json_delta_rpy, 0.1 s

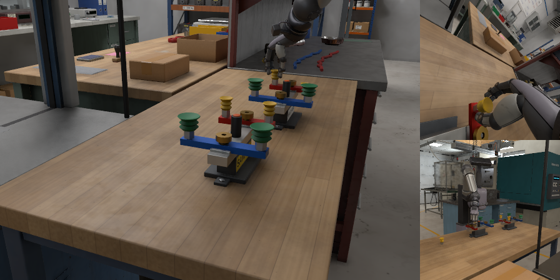R 450 -428 993, 0 0 -100, 63 -77 0, 32, tips 13 17 104, 20 62 105, 5 62 106, -8 34 53. Base. Camera 333 636 1204, 25 -90 -37, -96 -28 2

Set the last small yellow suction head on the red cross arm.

{"arm": {"position": {"x": -1.2, "y": -2.7, "z": 7.5}, "rotation": {"roll": 0.0, "pitch": 0.0, "yaw": -0.7}, "grip": 0.56, "thumb": {"thumb_x": 0.0, "thumb_y": -1.6, "thumb_z": 0.0}, "index": {"index_x": 0.0, "index_y": 2.1, "index_z": 0.0}, "middle": {"middle_x": 0.0, "middle_y": 2.1, "middle_z": 0.0}}}
